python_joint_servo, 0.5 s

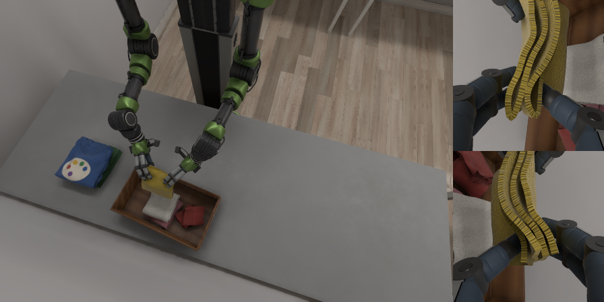R joints -10 -4 99 20 -70 -18, 577 -43 1000, 79 51 -35, 41 0 91, 9, tips 0 -7 147, 12 16 148, -12 21 147. L joints -8 -3 98 22 -72 -22, 580 48 999, 76 -55 -35, -41 1 -91, 8, tips 0 9 146, 12 -15 149, -12 -18 147. Torso joints 788. Base. Camera 683 307 1835, -33 -9 -94, -28 96 1
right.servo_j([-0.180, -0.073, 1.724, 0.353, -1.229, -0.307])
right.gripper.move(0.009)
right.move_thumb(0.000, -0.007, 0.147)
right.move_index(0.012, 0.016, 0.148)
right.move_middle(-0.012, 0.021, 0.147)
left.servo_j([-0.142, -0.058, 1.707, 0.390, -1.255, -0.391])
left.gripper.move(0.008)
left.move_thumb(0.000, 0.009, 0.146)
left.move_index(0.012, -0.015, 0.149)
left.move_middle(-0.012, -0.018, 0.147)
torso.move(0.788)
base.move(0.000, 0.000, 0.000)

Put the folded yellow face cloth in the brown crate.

right.servo_j([-0.154, 0.018, 1.585, 0.369, -1.164, -0.356])
right.gripper.move(0.000)
right.move_thumb(0.000, 0.001, 0.143)
right.move_index(0.012, 0.007, 0.145)
right.move_middle(-0.012, 0.017, 0.146)
left.servo_j([-0.138, 0.040, 1.555, 0.406, -1.184, -0.435])
left.gripper.move(0.000)
left.move_thumb(0.000, 0.001, 0.143)
left.move_index(0.012, -0.006, 0.145)
left.move_middle(-0.012, -0.013, 0.145)
